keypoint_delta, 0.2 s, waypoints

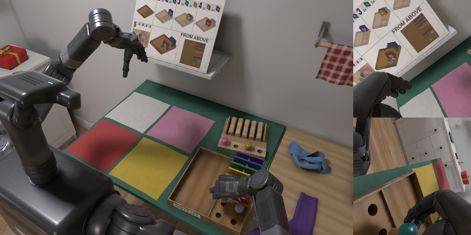R 143 866 544, 5 90 43, -99 0 12, 23, tips 14 27 124, 24 65 126, 6 64 125, -10 43 56, -22 42 51. L -167 533 875, 0 100 0, -51 0 -86, 96, tips 15 12 123, 21 -106 124, 4 -106 125, -13 -107 122, -28 -104 102. Base. Camera 956, -2 67 74, 100 3 0

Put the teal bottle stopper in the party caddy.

R501508501485501502515501499t502512497i499494498m500496499r500500500l501499501 L500500500 B500500500
